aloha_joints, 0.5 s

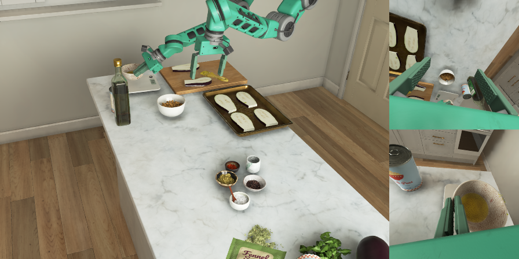R joints -28 -5 33 52 132 43 10, 599 -21 96, 79 1 -61, 29 -88 37, 6. L joints 35 -44 82 79 126 149 -165, 334 432 306, 12 -6 -99, 95 31 9, 104. Torso joints 547. Base. Camera 586 1784 960, -13 -83 -55, -99 14 2
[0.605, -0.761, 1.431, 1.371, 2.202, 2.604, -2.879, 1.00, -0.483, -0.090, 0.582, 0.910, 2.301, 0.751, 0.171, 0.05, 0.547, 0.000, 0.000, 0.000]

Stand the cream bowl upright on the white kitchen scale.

[0.605, -0.760, 1.432, 1.369, 2.201, 2.606, -2.879, 1.00, -0.468, 0.002, 0.488, 0.823, 2.254, 0.660, 0.277, 0.00, 0.547, 0.000, 0.000, 0.000]
